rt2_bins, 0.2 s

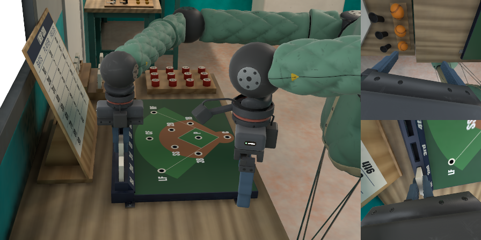R 720 288 922, 0 0 -100, -97 -24 0, 11. L 419 592 1062, 0 0 -100, 0 -100 0, 110. Base. Camera 457 1313 1538, 10 -89 -45, -99 -13 4

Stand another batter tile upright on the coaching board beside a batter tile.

0 128 128 118 128 128 128 254 128 128 128 128 128 128 0 128 128 128
